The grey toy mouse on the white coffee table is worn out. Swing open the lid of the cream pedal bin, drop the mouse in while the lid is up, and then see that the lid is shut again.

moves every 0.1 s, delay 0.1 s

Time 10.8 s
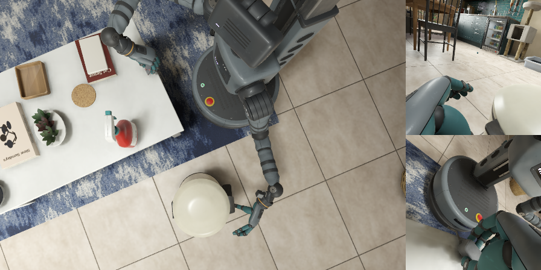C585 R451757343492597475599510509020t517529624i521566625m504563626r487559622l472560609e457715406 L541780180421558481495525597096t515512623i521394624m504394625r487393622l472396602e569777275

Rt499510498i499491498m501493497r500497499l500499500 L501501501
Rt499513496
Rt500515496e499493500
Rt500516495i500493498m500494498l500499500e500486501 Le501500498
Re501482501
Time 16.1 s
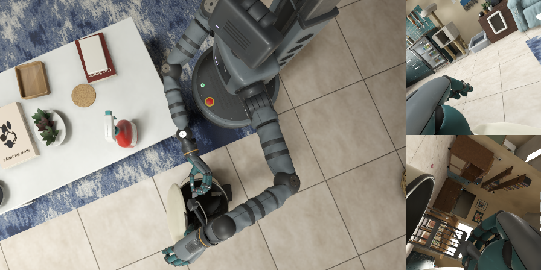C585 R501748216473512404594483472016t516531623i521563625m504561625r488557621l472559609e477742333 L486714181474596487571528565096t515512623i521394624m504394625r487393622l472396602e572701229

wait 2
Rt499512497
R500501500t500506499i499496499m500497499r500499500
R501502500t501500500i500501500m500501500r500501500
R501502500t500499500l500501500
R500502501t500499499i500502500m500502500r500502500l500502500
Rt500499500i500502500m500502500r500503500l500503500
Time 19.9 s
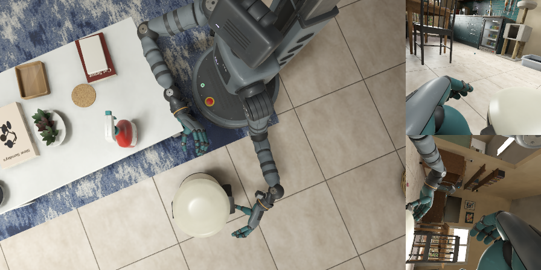C585 R497734255489523403589459480056t515511624i521582625m504582625r488583622l472584610e455734366 L540776180422560483499526596096t514513623i521394624m504394625r487393622l472396602e568777273

L501506501
L501506501501499501500
L502506501
L507505501500499501500
L515503503t499500500
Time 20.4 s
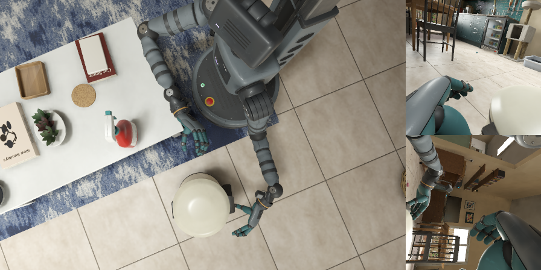C585 R497734255489523403589459480056t515511624i521582625m504582625r488583622l472584610e455734366 L541779180421559482496525597096t516513623i521394624m504394625r487393622l472396602e567777274

L524496506
L531486507
L535476507
L536469507
L531470507
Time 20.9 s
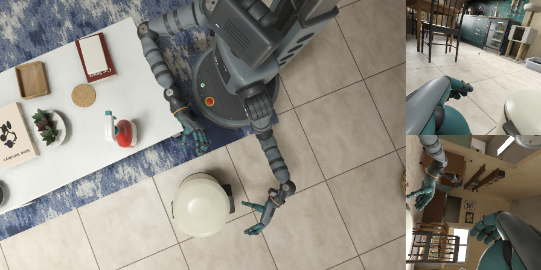C585 R497734255489523403589459480056t515511624i521582625m504582625r488583622l472584610e455734366 L555774183421558481495525597096t515513623i521394624m504394625r487393622l472396602e575775275

L524474505
L517481503
L510488502
L505495501
hold
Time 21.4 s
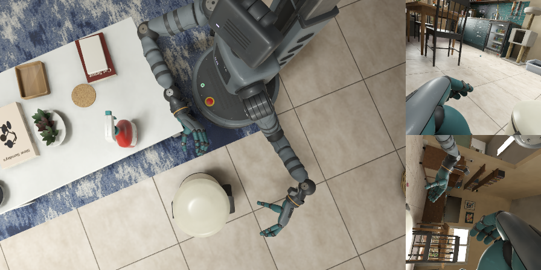C585 R497734255489523403589459480056t515511624i521582625m504582625r488583622l472584610e455734366 L566761185421558482496525597096t515513623i521394624m504394625r487393622l472396602e584771273

L500500501
hold
hold
hold
hold
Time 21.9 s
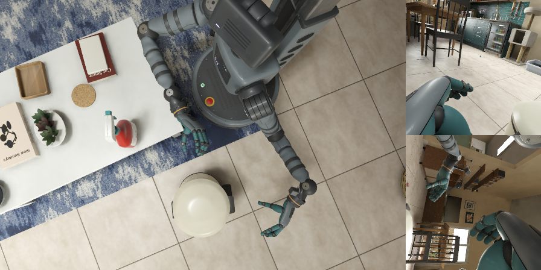C585 R497734255489523403589459480056t515511624i521582625m504582625r488583622l472584610e455734366 L567760186421558482496525597096t515513623i521394624m504394625r487393622l472396602e584770273

hold
hold
hold
hold
hold
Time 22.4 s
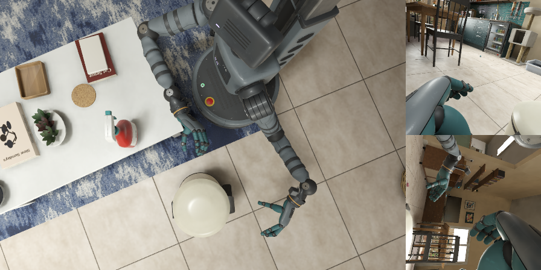C585 R497734255489523403589459480056t515511624i521582625m504582625r488583622l472584610e455734366 L567760186421558482496525597096t515513623i521394624m504394625r487393622l472396602e584770273

done
